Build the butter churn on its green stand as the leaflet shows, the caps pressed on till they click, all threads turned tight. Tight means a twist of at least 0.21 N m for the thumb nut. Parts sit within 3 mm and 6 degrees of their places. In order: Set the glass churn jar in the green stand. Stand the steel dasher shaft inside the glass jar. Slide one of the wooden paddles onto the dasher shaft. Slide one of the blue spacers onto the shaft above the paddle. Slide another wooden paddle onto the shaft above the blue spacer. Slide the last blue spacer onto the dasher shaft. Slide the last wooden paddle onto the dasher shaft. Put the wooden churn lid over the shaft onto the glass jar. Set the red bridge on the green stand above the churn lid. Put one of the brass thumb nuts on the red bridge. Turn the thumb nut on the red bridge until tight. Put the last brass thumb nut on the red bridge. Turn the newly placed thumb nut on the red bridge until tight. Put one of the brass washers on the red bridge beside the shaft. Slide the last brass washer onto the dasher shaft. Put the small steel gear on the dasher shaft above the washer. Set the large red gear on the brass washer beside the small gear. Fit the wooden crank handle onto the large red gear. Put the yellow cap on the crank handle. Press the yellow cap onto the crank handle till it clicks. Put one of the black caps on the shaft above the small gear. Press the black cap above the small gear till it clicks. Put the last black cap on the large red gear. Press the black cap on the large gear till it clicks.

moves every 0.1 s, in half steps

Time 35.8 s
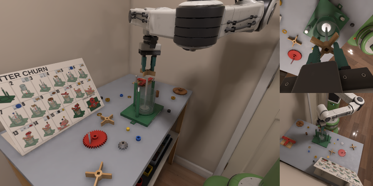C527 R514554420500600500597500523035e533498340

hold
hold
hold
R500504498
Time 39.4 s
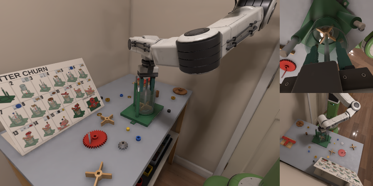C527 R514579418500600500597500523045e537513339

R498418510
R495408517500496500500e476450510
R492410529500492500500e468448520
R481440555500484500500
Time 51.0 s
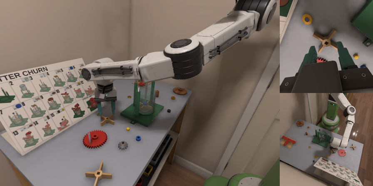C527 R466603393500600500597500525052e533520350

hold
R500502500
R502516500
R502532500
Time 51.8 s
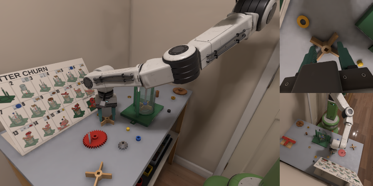C527 R466611393500600500597500526052e533525353

hold
R500498500500500500460
R500498500500500500460
R500498500500500500460
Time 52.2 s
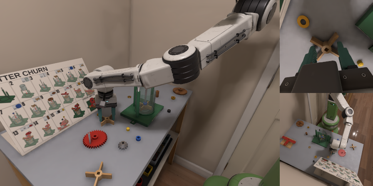C527 R466611393500600500597500526052e533525353

hold
hold
R500500500500500500460
R500500500500500500490
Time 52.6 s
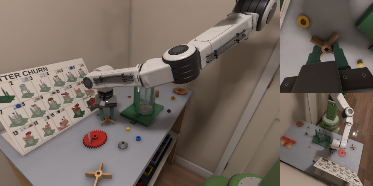C527 R466611393500600500597500526035e533525353

R500500500500500500490
R500500500500500500490
R500500500500500500490
hold
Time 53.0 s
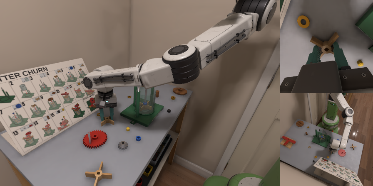C527 R466611393500600500597500526035e533525353

hold
hold
hold
R502482500e498484491
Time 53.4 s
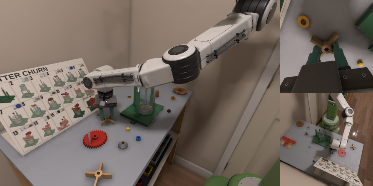C527 R466611393500600500597500526035e533525353

R506460503
R515434507
R528418515
R537408519
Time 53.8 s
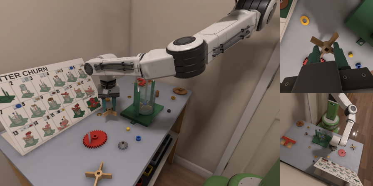C527 R470596396499600500597501526035e534519347

R543404522e506454467
R544402525e504448470
R544404525500502498500e503450474
R546406525e502454480
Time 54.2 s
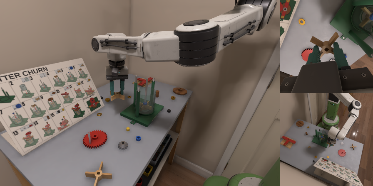C527 R480576401500600500597500525035e535508340

R548406525e501456484
R557414531e500458488
R568428539500502500500
R579446544
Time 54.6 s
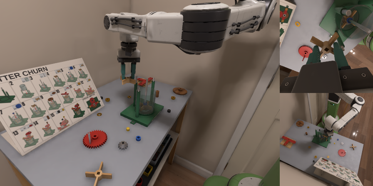C527 R493559408499600500597501524035e535500337

R587464547500502498500
R586476549
R581484546e490498510
R563492534e490496512
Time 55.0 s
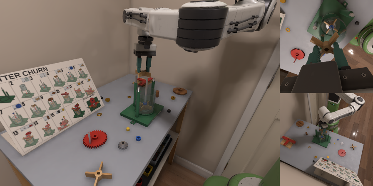C527 R510554418500600500597500523035e534499338

R543496522500502500500
R522500512
hold
hold
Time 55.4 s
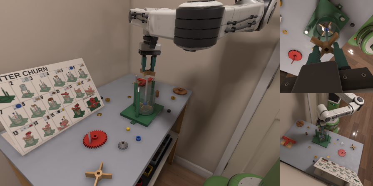C527 R514554420500600500597500523035e533499340

hold
hold
hold
R500502498
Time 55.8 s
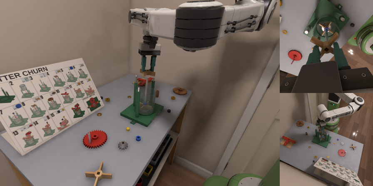C527 R514554420500600500597500523035e533499340

R501508496
R501510494
R501510494
R503508494500498500500
